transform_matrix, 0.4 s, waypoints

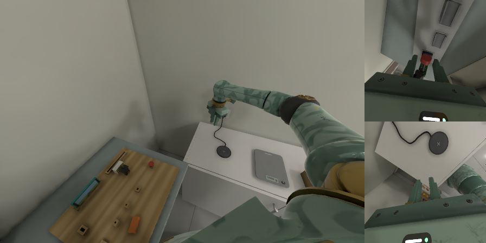R 509 -421 1050, 1 0 -100, -100 -9 -1, 20. L 172 628 969, -17 23 -96, -42 -90 -14, 40. Base. Camera 104 -34 1527, 68 -31 -67, -41 -91 0
right matrix: 0.088 -0.996 0.005 0.509 -0.996 -0.088 0.004 -0.421 -0.003 -0.006 -1.000 1.050; gripper: 0.020
left matrix: 0.893 -0.416 -0.169 0.172 -0.375 -0.898 0.228 0.628 -0.247 -0.140 -0.959 0.969; gripper: 0.040
base: 0.000 0.000 0.000

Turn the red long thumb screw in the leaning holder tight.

right matrix: 0.088 -0.996 0.006 0.509 -0.996 -0.088 0.004 -0.422 -0.004 -0.006 -1.000 1.050
left matrix: 0.894 -0.416 -0.166 0.171 -0.376 -0.899 0.225 0.625 -0.243 -0.138 -0.960 0.969
